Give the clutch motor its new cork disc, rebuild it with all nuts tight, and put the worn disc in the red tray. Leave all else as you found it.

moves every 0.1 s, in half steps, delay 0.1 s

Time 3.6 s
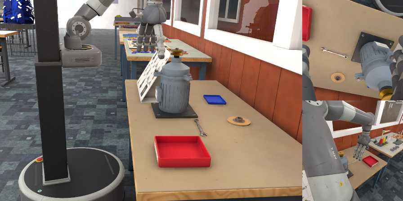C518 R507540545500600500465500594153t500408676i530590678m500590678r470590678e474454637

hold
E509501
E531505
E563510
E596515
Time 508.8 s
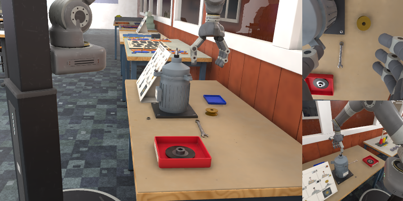C518 R572556580499600500599501512095t500435676i530554678m500553678r470552678e485440560

R541574516500500498500t500511500
R531578513t500502500i500498500m500498500r500497500
R519582510t500501500i500499500m500499500r500499500
R510586505t500501500
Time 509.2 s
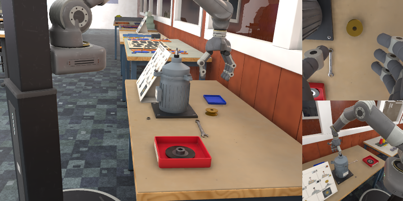C518 R581573583499600500599501512084t500443676i530551678m500551678r470550678e496454564

R504588502t500505500i500498500m500498500r500498500
R500586502t500501500i500499500m500499500r500500499
R498582500t500504500i500498500m500498500r500498500
R498576500t500502500i500501500m500501500r500501500
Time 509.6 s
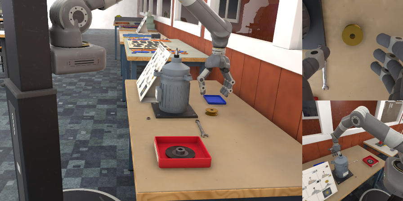C518 R582592583499600500599501512081t500445676i530550678m500550678r470549678e503465566

R498564502
R500548500i500501500
R500524498r500501500
hold
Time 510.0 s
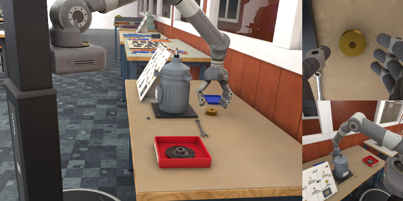C518 R581605583500600500599500512080t500447676i530550678m500550678r470550678e507473568

hold
hold
R500518502
R500536504
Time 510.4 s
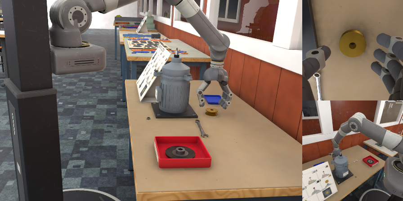C518 R582606583500600500599500512080t500447676i530550678m500550678r470550678e507473567

R500540502
R500530500
R500522500
R500516500
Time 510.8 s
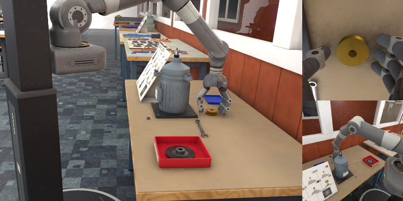C518 R581613583500600500599500512080t500447676i530550678m500550678r470550678e509479568

hold
R498504500
hold
Rt500504500i500496500m500496500r500496500
Rt500512500i500488500m500488500r500488500
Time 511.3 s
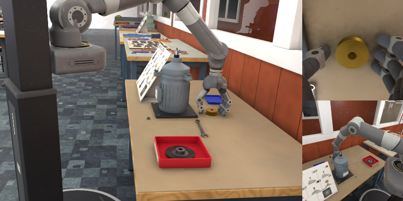C518 R581615583501600500599499512080t500447676i530550678m500550678r470550678e509480568

Rt500512500
Rt500512500i500488500m500488500r500488500
Rt500512500i500488500m500488500r500488500
Rt500512500i500488500m500488500r500488500
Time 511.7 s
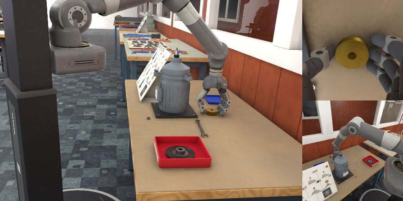C518 R582615584500600500599500512060t500457676i530540678m500540678r470539678e509480568

Rt500501500i500498500m500499500r500499500
Rt500504499i500502500m500498500r500502500
Rt500509497i500501499m500495498r500501499
Rt500513496i500496498m500493498r500496498
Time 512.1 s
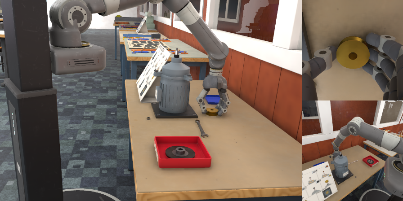C518 R582615584500600500599500512052t500461676i530533678m500536678r470533678e509480568

Ri500496499r500496499
Rt500513497i500495499m500489498r500494499
Ri500496500m500488499
Rt500511498m500487499
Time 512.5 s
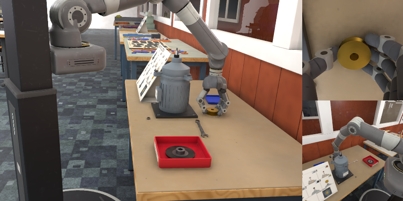C518 R581615584500600500599500512049t500465674i530530677m500537677r470530677e509480568

Rt500511498i500497500m500488499r500498500
R500502498
R500496498
R500488498
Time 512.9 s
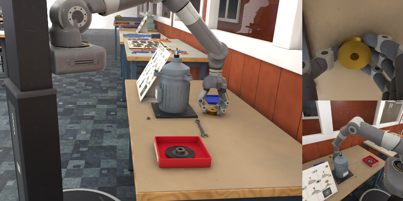C518 R581615583500600500599500512048t500466675i530526676m500537678r470526676e509480568

R500472500t500512498i500499500m500482497r500497500
R500456502
R502434502e480462504
R500418500e474452504
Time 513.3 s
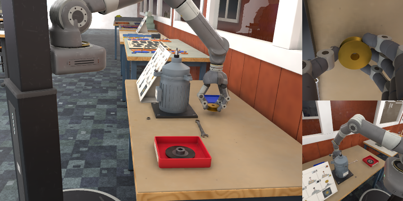C518 R581607583500600500599500512048t500467675i530525677m500537679r470526677e508476568

R498404502e472442495
R500396502
R500394500
R498396500
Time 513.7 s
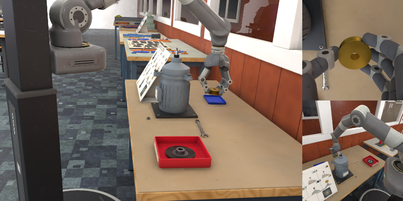C518 R581586584500600500599499512048t500467676i530525677m500537679r470525677e501463567

R492396499
R482398500
R468402503
R453408506
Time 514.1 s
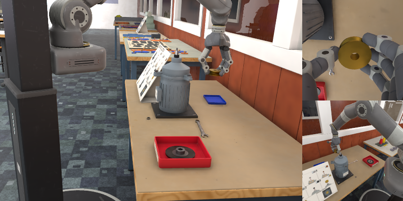C518 R578563584501600500599499512048t500467676i530525677m500537679r470525677e494450564

R439416508
R429426509
R419436510
R411446512498500502500
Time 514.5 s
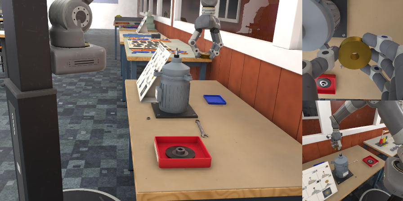C518 R564545585501600501599499512048t500467676i530525677m500537679r470525677e480436560

R407452511
R409456511
R417466508
R429480507
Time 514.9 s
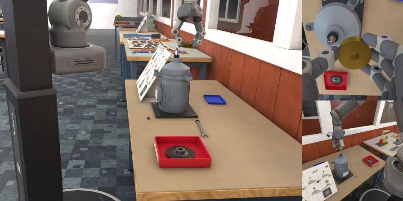C518 R544535588501600500599499512048t500467676i530525677m500537679r470525677e464424553

R449498507
R467510505
R484510502
hold
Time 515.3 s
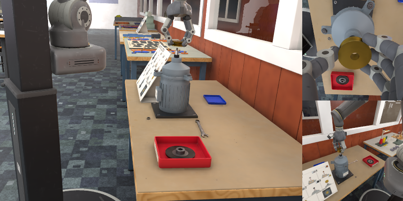C518 R534535589500600500599500512048t500467676i530525677m500537679r470525677e456420548

hold
R500500500
R500502500i500499500m500482496r500497499
R498512500
R498522498
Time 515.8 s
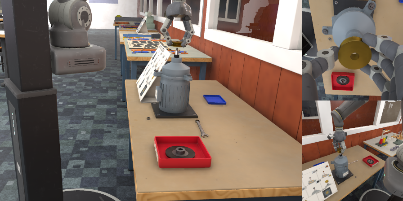C518 R534535589500600500599500512048t500467676i530525677m500537679r470525677e456420548

R500522498
R500516498
R500512498
R500510500
